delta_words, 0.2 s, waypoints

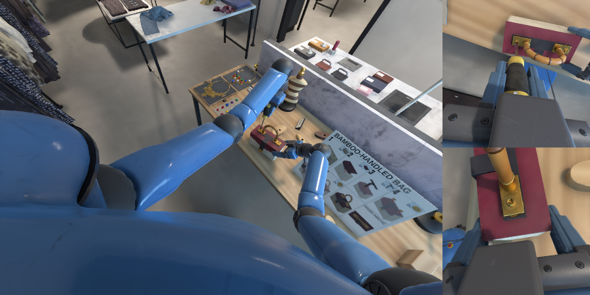R 319 776 443, -50 72 49, 70 0 71, 83. L 220 592 543, -1 100 0, 72 1 -70, 30. Base. Head 18 60. Camera 1719, 0 87 50, 100 0 0

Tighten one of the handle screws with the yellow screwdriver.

R up 1 away 1 ccw 1 close 5 L right 1 down 2 near 1 cw 49 close 30 B500500500 E499500
